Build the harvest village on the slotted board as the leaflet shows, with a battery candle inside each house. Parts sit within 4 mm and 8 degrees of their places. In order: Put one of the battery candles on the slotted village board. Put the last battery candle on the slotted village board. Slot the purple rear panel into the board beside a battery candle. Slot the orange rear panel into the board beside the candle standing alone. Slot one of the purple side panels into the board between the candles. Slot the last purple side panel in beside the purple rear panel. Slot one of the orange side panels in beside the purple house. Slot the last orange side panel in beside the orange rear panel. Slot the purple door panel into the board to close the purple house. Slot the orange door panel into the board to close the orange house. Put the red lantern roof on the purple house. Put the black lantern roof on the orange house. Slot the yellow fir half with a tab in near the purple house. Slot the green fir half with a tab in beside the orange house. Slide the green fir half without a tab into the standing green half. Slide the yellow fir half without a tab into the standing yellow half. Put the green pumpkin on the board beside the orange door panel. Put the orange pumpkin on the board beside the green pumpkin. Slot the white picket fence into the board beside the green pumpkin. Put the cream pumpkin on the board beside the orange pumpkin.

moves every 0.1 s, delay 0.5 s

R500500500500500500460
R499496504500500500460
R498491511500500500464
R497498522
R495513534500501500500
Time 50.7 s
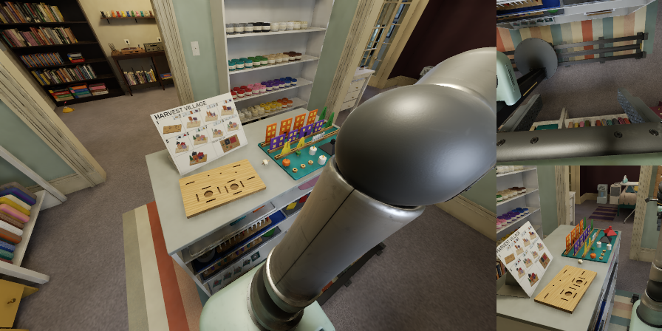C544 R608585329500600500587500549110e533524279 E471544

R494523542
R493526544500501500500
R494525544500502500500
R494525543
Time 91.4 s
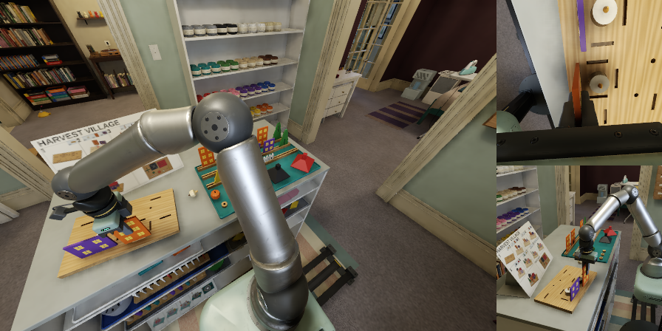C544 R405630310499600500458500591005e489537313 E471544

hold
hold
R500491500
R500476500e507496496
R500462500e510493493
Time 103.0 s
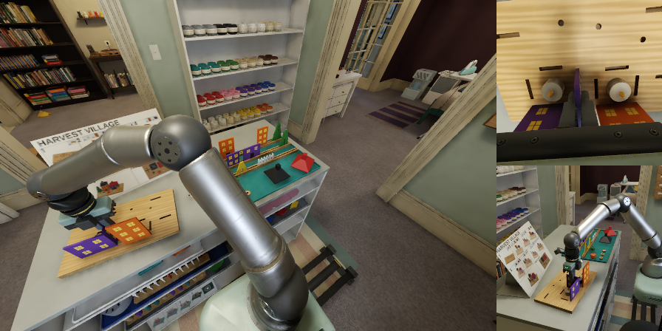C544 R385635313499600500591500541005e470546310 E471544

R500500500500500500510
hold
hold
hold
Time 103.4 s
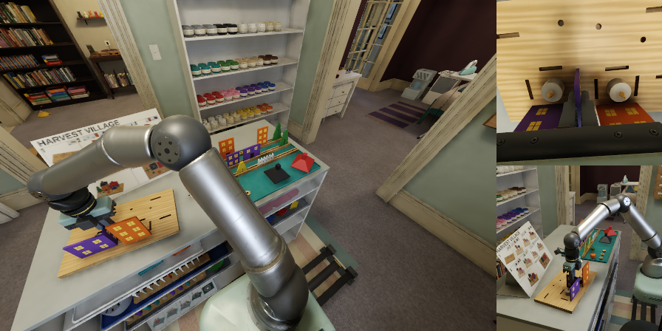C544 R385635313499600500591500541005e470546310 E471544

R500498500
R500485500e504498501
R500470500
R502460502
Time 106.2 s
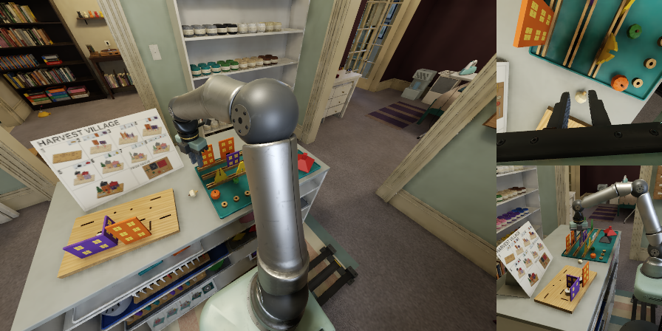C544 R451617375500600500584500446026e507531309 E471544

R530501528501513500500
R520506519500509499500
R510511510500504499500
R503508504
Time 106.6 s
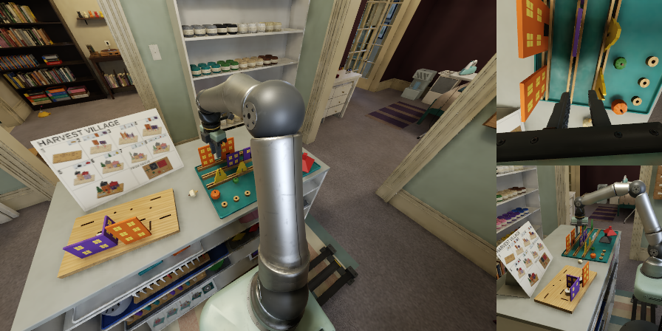C544 R467617390499600500568500427026e510533315 E471544

R501502501
hold
R500500500500501500500
hold
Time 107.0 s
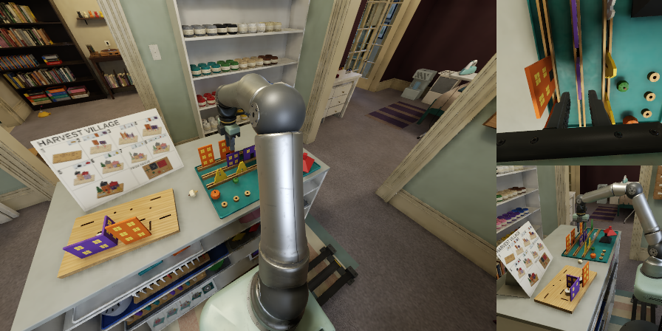C544 R480619402500600500552500415026e513537321 E471544

hold
R500516498500499500500
R500532498
R500535499e503506510
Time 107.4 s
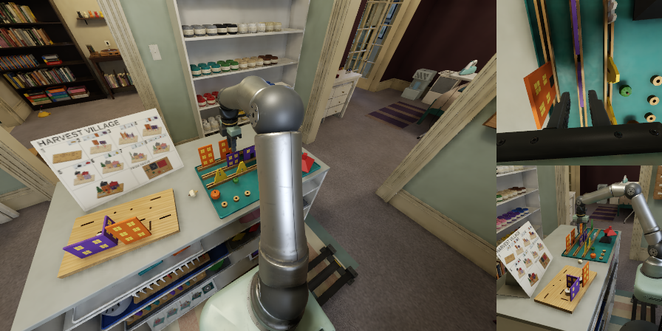C544 R481621403500600500552500414026e513537322 E471544

R500528499
R501515500
R500505500
hold
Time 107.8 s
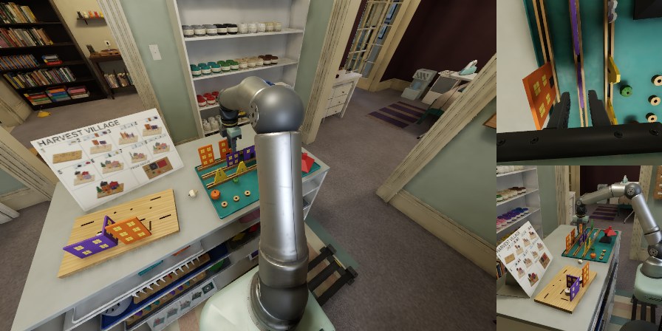C544 R481623403500600500551500414026e513538323 E471544

hold
R500500500500500500474
hold
hold
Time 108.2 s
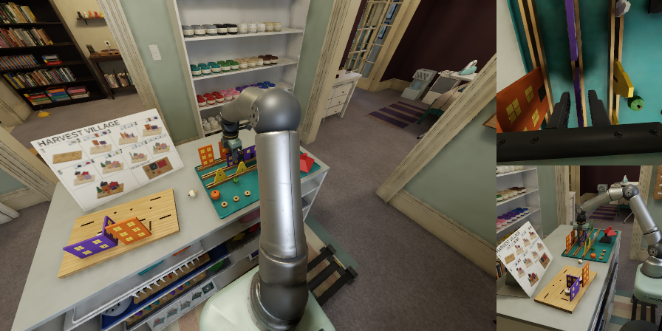C544 R481636403500600500552500414026e513540327 E471544

hold
hold
hold
R500483500
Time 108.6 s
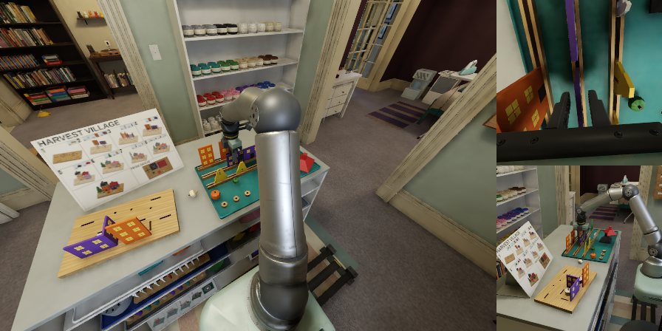C544 R481636403500600500552500414017e513540327 E471544

R499468499
R493468494500498500500
R486477489500495500500
R476486480500491500500
R468491473500488500500
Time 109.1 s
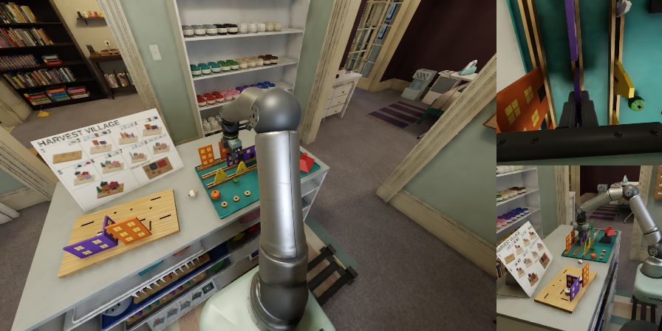C544 R481635403500600500552500414005e513540327 E471544

R463493469500487500500
R461493467500486500500
R460493467500486500500
R459493467499486500500
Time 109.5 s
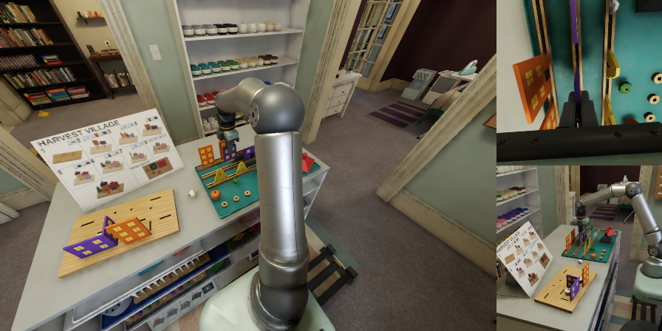C544 R477623399500600500556500417005e512537321 E471544

R460493466499486500500e493498492
R460493466500486501500
R460493467500486501500
R459493467500486500500
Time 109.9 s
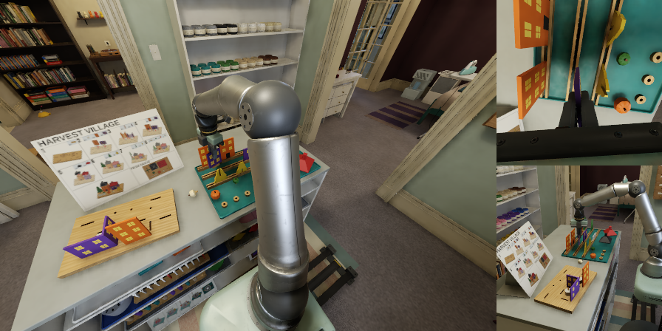C544 R460619385500600501572501431005e509533314 E471544

R459493467500486500500
R460493467500486500500
R460493467500485500500
R460493467500486500500
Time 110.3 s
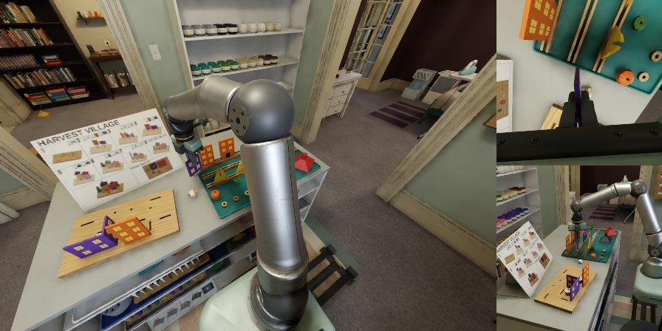C544 R442616370499600500585501448005e505531310 E471544

R460493466499486500500
R460493466500486501500e482508504
R460493467500486501500e480509505
R460492467500486500500
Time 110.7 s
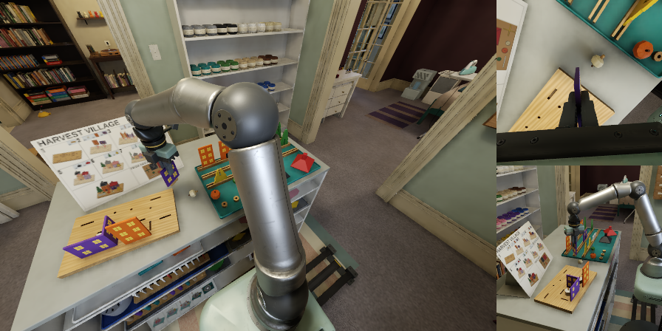C544 R424613355500600500595500468005e499532308 E471544

R459493467500486500500
R460493467500486500500
R460493467500486500500
R460493466500486500500
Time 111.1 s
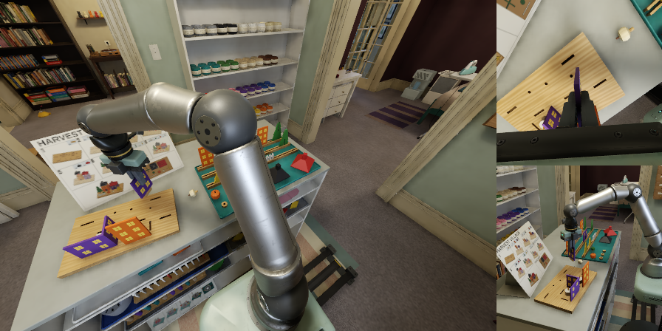C544 R406610340499600500599501490005e491534308 E471544

R460493466500485501500
R462494468500486501500
R468498474500487500500
R474506479500488500500
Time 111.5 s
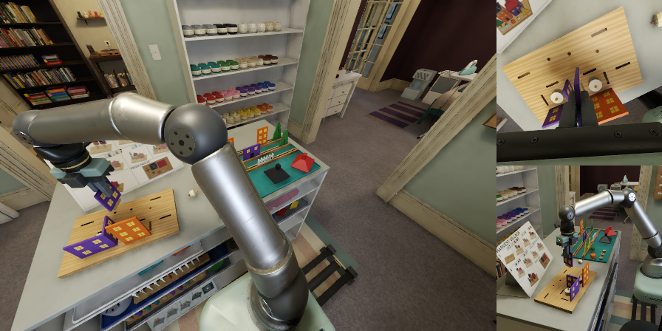C544 R388606326500600500599500511005e478540309 E471544

R481521484500492500500e482516499
R486536488e488514503
R492545494
R497545498
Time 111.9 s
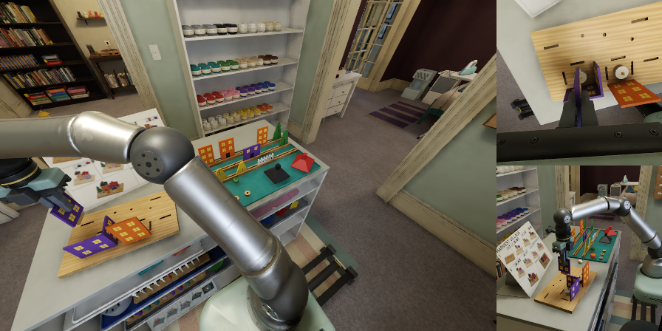C544 R371603311500600500594500533005e463548305 E471544

R500536500
R500525500
R500512500
hold
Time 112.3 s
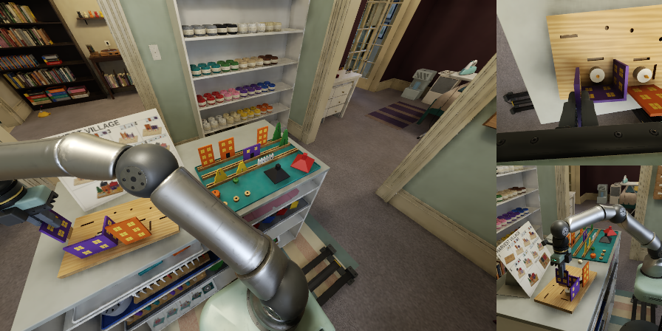C544 R363615305500600500591500542005e454556304 E471544

hold
hold
R502501497
R503503495
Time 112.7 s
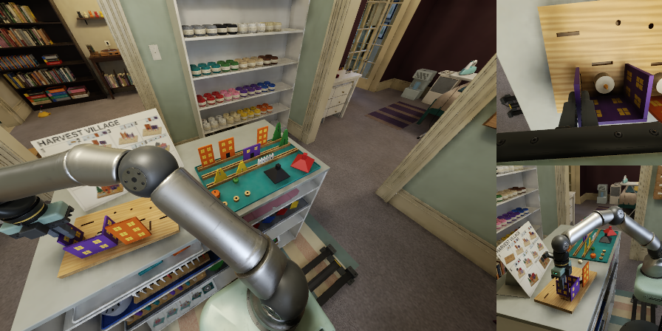C544 R363629305500600500591500542005e453559306 E471544

R502503496
R501503499
R500504500
R500506500
R500509500
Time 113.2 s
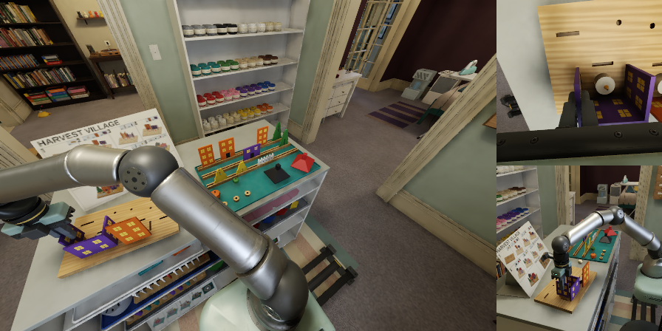C544 R363630304500600500591500542005e453559306 E471544

R500510500
R500506500
R500502500
hold
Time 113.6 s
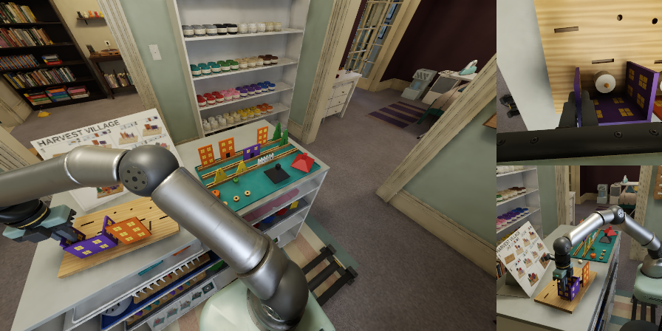C544 R364631303500600500591500541005e453558306 E471544

hold
R500500500500500500510
hold
hold
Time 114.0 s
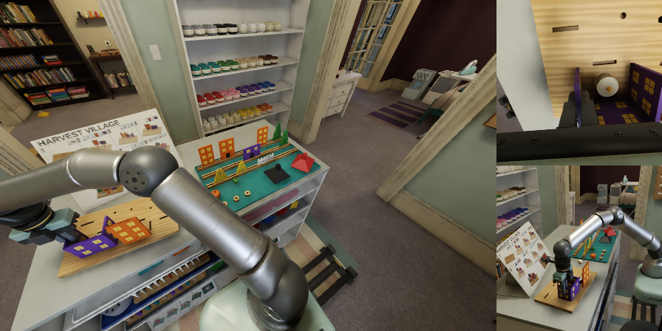C544 R364635303500600500591500542005e452559306 E471544

hold
R500491500
R500476500
R501463501e506492498
R503457503e507492498
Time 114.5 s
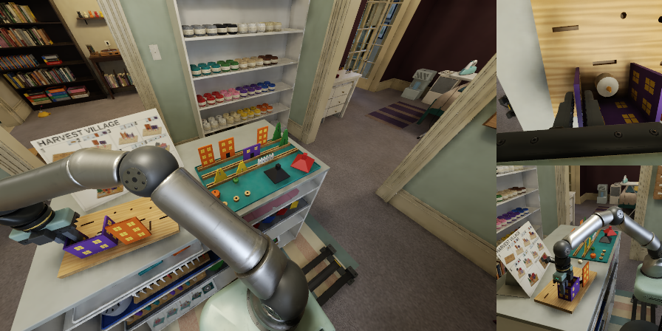C544 R364635303500600500591500541015e452559306 E471544

R507464508500503500511
R512479514500507500500
R519490523500510500500
R527496531500513500500
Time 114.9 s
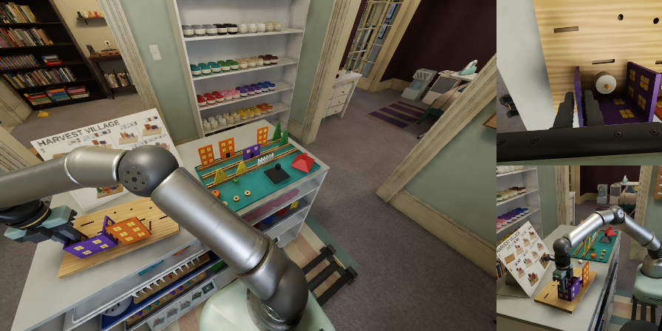C544 R364630303500600500591500542015e453558306 E471544

R531497537500516500500
R533497539500516500500
R533497539500516500500
R534497539500516500500e526488509
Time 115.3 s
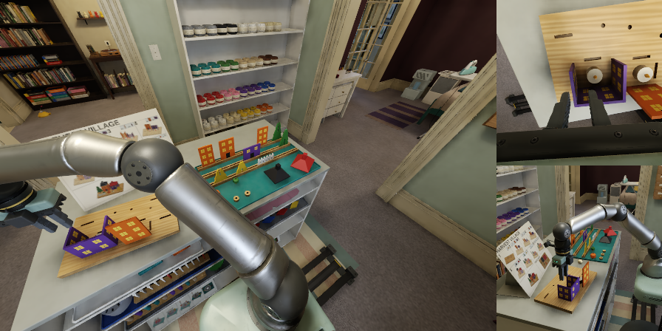C544 R367615307499600500593501537026e458553306 E471544

R533497539500516499500
R533497539500516499500
R533497538500517500500
R534497539500517500500
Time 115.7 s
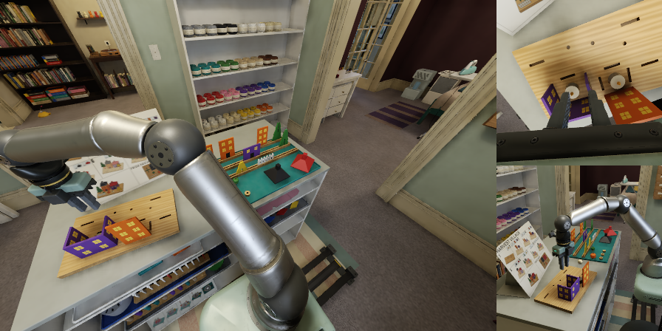C544 R380614322499600500599501515026e470546309 E471544

R533498539499516500500
R533498539500516500500
R533497539500516500500
R533496538500516500500e515499509
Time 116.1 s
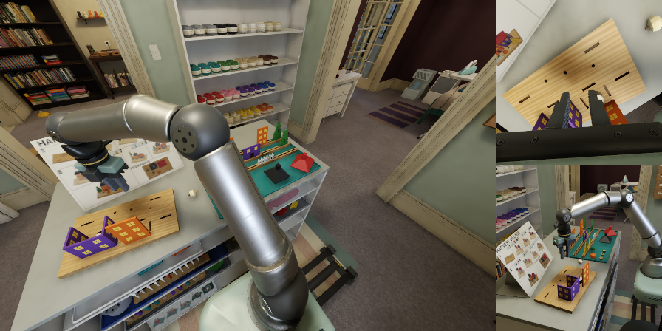C544 R395612339500600500600500490026e480541312 E471544

R533497539500516499500
R533498539500516499500
R533498538500516500500
R533497539500516500500
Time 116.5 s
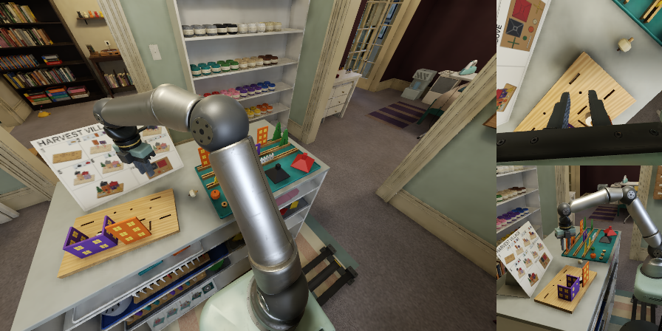C544 R410611357499600500594501465026e488538314 E471544

R533497539500516500500
R533498539500516500500
R532498537500516500500
R529498534501514500500
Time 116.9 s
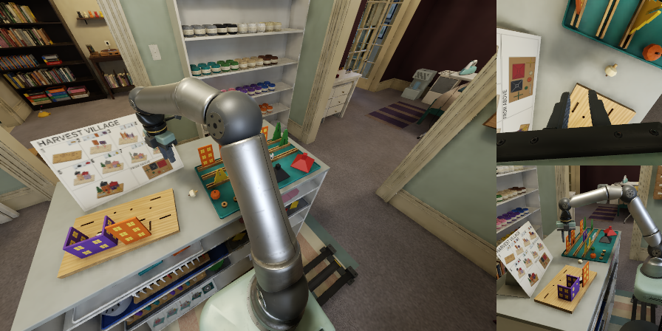C544 R424610374500600500582500443026e494538318 E471544

R522502526500511499500e506508513
R513508514500506499500e505506510
R505509506500503500500
R501504501
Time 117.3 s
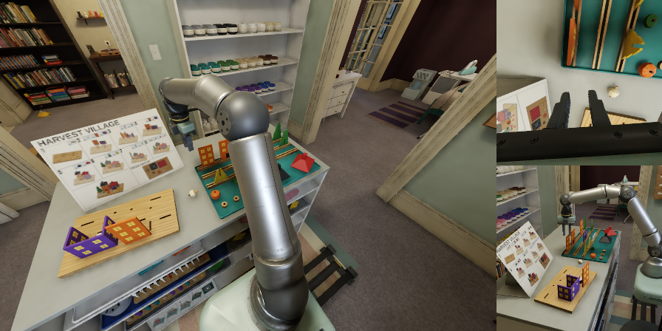C544 R439609391499600499565500424026e498540323 E471544

hold
hold
hold
R500513500501499500500
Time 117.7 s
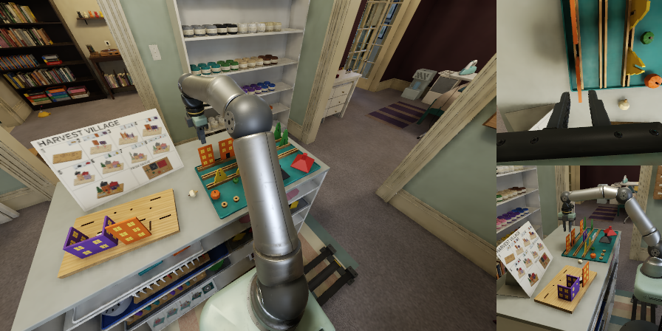C544 R449610403500600500552500415026e500544328 E471544

R501527499
R501535499
R500537500
R500532500
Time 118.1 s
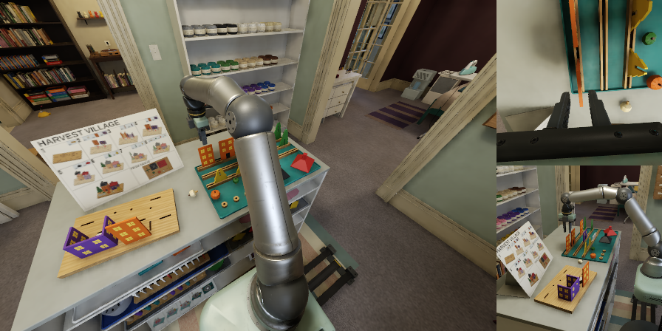C544 R450611403499600500551500414026e500544329 E471544

R500524500
R500512500
hold
hold
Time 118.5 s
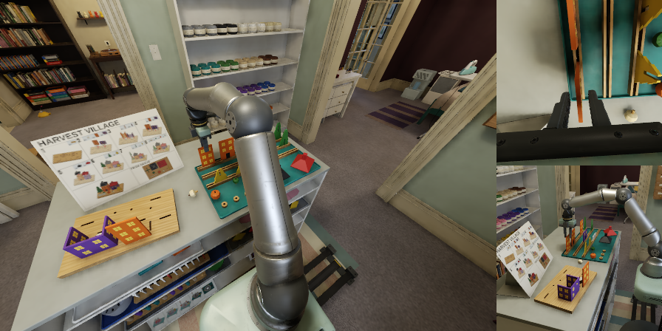C544 R450623403500600500552501414026e500545330 E471544

hold
R499500500500500500474
hold
R500500500
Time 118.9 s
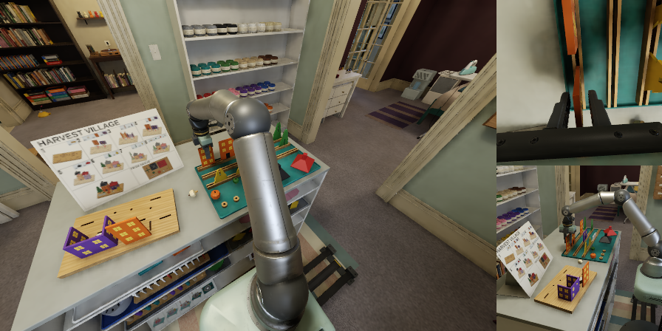C544 R450632403500600500552500414026e500547332 E471544

hold
hold
hold
R500483500
R499468499
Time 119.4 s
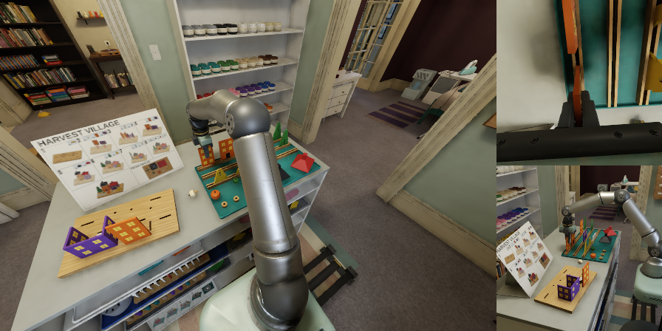C544 R450632403500600500552501414006e499547332 E471544

R496468493500497500500
R491477486500494499500
R485484477500489499500
R480489469500485500500
R477491465500483500500e501489484
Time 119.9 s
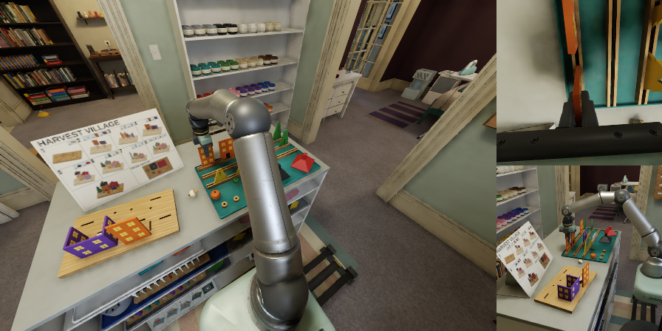C544 R450629403500600500552500414005e500546331 E471544

R475491462500482500500
R475491461499481500500
R475491461499481500500
R475491462500482500500
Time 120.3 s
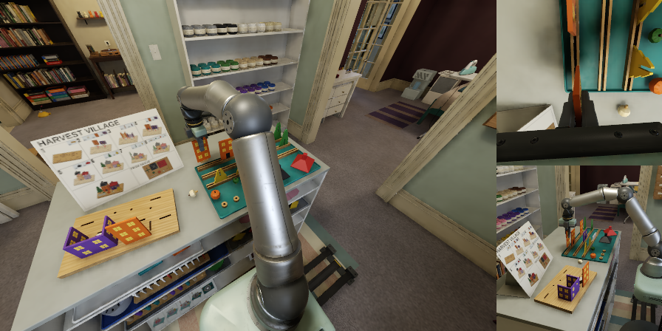C544 R446618397500600501560500420005e499542326 E471544

R475490462500482500500
R475490461499482500500
R475490461500482500500
R475491461500481500500
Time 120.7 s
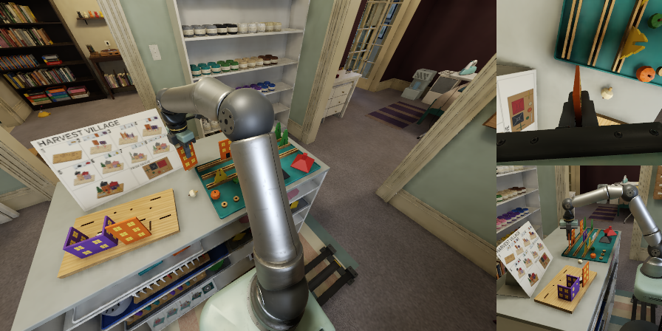C544 R435614380500600501579500439005e499537318 E471544

R475491461499481500500
R475491462499482500500e494500495
R475490461500482500500e493501496
R475491462500482500500
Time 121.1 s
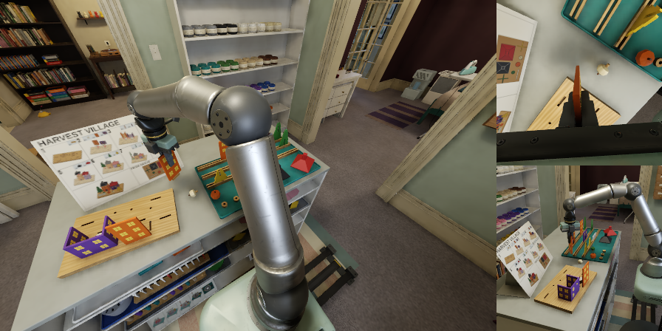C544 R424609363500600500593500464005e497534312 E471544

R475492463500482500500
R479495468500481500500
R483498474499481501500
R487501480499483501500
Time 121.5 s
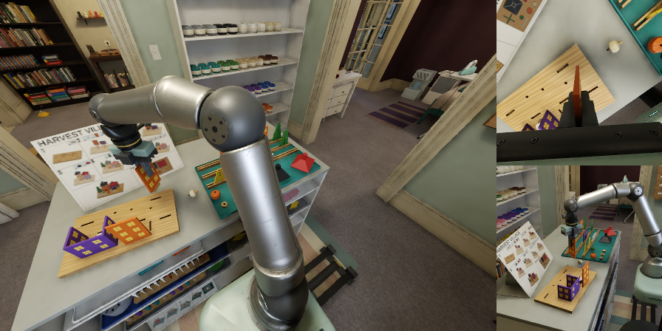C544 R413605346500600500600500492005e494533308 E471544

R488505482500485500500
R486516479500491500500
R484529476500497500500
R489539482
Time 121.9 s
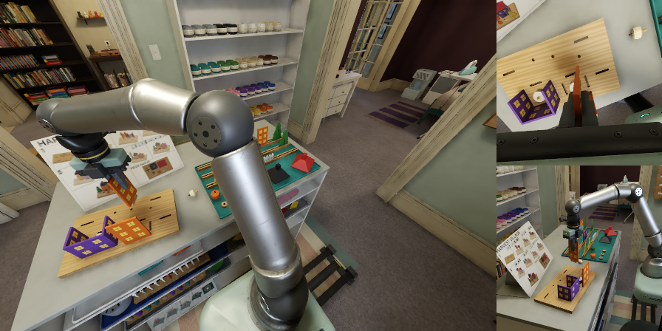C544 R402602330500600501598500521005e489534306 E471544

R494542490
R498536497e492508509
R499525499
R500512500
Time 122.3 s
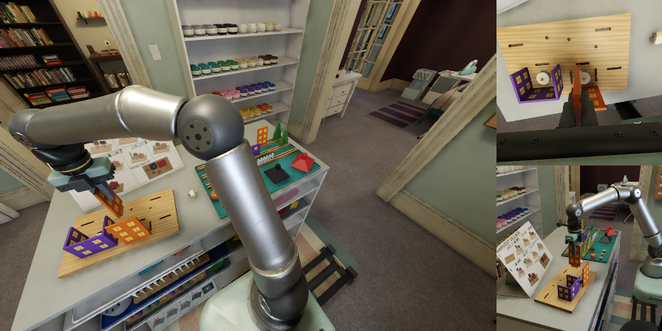C544 R396605321499600500591501541005e485536306 E471544

R500504500
hold
hold
R502502498
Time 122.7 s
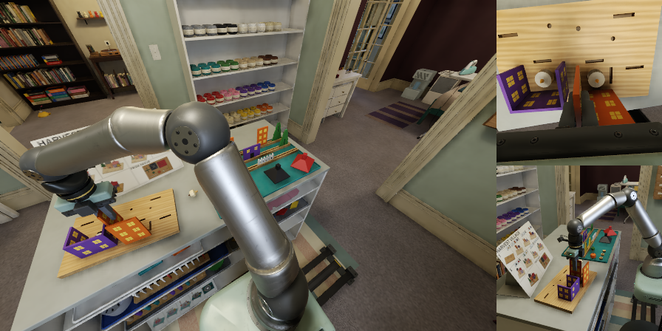C544 R393622315500600500591500541005e480539308 E471544

R503505496
R502506497
R500507499
R500509500
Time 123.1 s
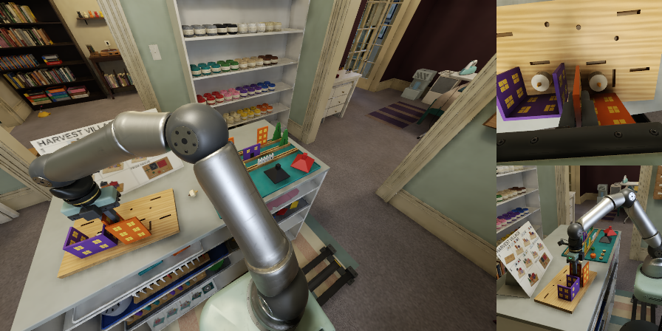C544 R392626315500600500591500541005e479540309 E471544

R500510500
R500506500
R500502500
hold
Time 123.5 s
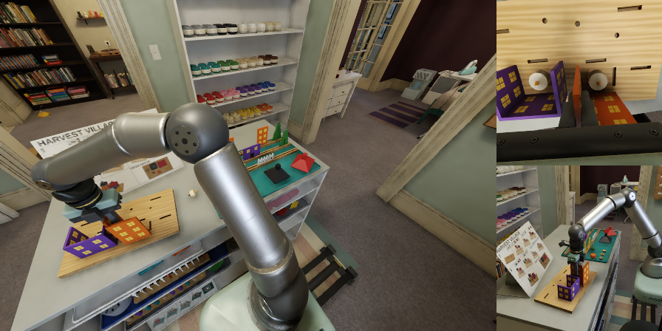C544 R393627314500600500591500541005e479540309 E471544

hold
R500501500500500500510
hold
hold
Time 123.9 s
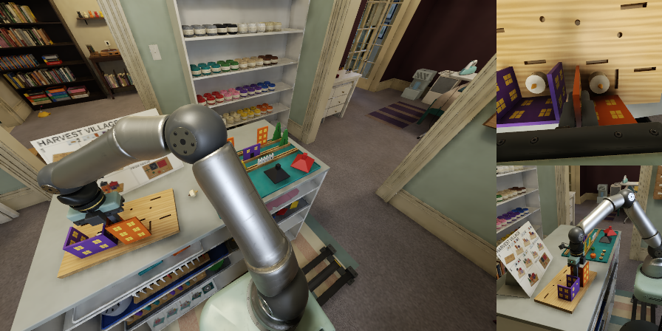C544 R393631314500600500591500541005e478541310 E471544

hold
R500491500
R500474500
R501459500
R500451500
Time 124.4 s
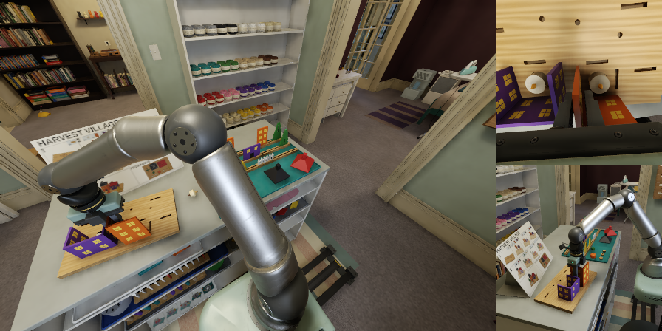C544 R393631314500600500591500541015e478541310 E471544

R504456505500502500511
R510470513500505500500
R519485523500508499500e516494501
R526495532500512499500e520493503
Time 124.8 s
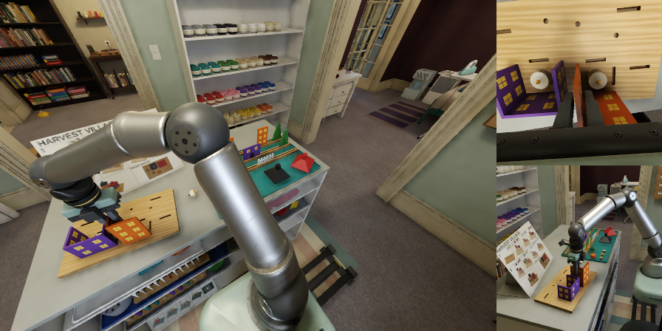C544 R393623314499600500591501541015e479539308 E471544

R532500539500515500500
R534502541500516500500
R534503542500516500500
R534502542500515500500
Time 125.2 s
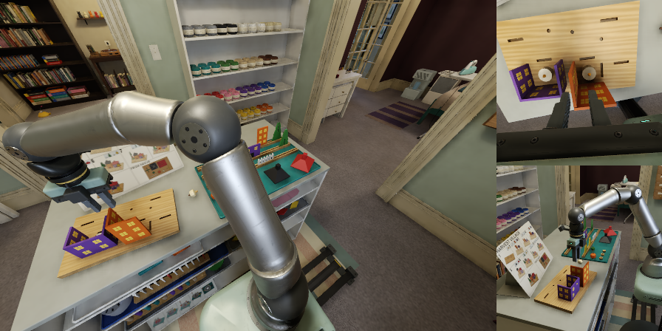C544 R396607318499600500593501537026e484535305 E471544

R535501541500515500500
R535502541500516499500
R534502542500516499500
R534502542500516500500
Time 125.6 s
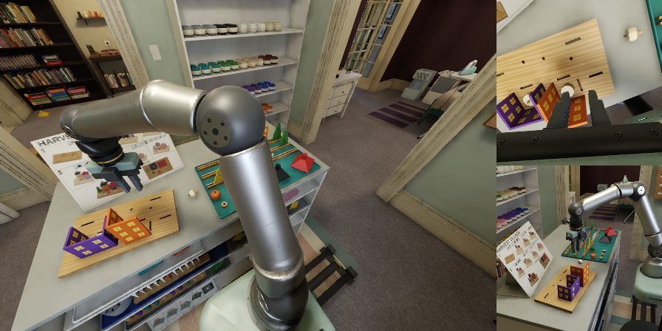C544 R410607335499600500599501515026e493532305 E471544

R534502542500516500500e512503511
R534502541500515500500
R535502542500515500500
R534502541500516500500
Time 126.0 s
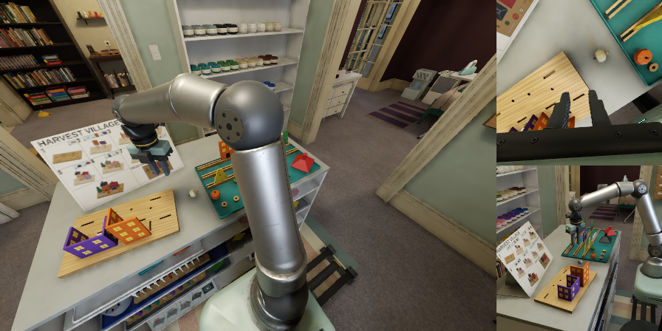C544 R426608354500600500600500490026e500531305 E471544

R534502542500516500500
R534502542501516499500
R534502541501516499500
R534502541500515500500
